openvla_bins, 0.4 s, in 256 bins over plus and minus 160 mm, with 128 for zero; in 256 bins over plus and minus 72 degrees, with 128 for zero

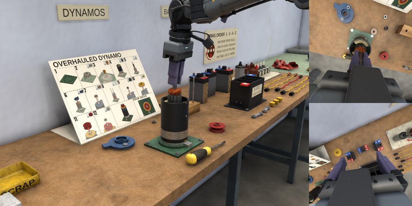R 294 -394 1395, -25 76 59, 80 -19 57, 94. L 63 -71 923, -10 92 37, 59 -25 77, 14. Base. Camera 427, -1 -95 -30

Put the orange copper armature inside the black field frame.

128 128 128 128 128 128 255 129 151 135 128 128 128 0 128 128 128
